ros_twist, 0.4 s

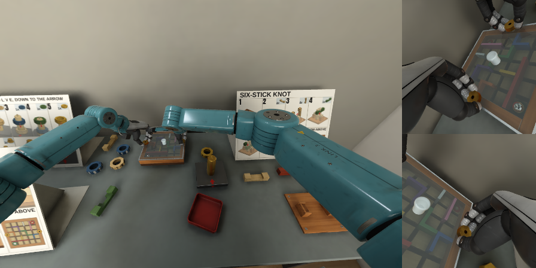R 647 -47 59, 0 0 -100, 94 -35 0, 17, tips 14 31 124, 24 63 125, 6 63 125. L 680 122 60, 0 1 -100, -77 64 1, 17, tips 15 -31 124, 24 -64 125, 6 -62 124. Base. Head -14 41. Camera 179 -20 499, 73 -18 -66, -24 -97 0

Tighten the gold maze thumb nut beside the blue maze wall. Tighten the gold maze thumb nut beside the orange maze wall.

right_twist: {linear: {x: -0.001, y: 0.000, z: 0.000}, angular: {x: -0.01, y: -0.01, z: -0.84}}
right_gripper: {position: 0.002}
right_thumb: {thumb_x: 0.000, thumb_y: 0.000, thumb_z: 0.000}
right_index: {index_x: 0.000, index_y: 0.000, index_z: 0.000}
right_middle: {middle_x: 0.000, middle_y: 0.000, middle_z: 0.000}
left_twist: {linear: {x: 0.003, y: 0.001, z: 0.000}, angular: {x: -0.02, y: -0.02, z: -0.85}}
left_gripper: {position: 0.002}
left_thumb: {thumb_x: 0.000, thumb_y: 0.000, thumb_z: 0.000}
left_index: {index_x: 0.000, index_y: 0.000, index_z: 0.000}
left_middle: {middle_x: 0.000, middle_y: 0.000, middle_z: 0.000}
cmd_vel: {linear: {x: 0.000, y: 0.000}, angular: {z: 0.000}}
head: {pan: 0.00, tilt: 0.00}
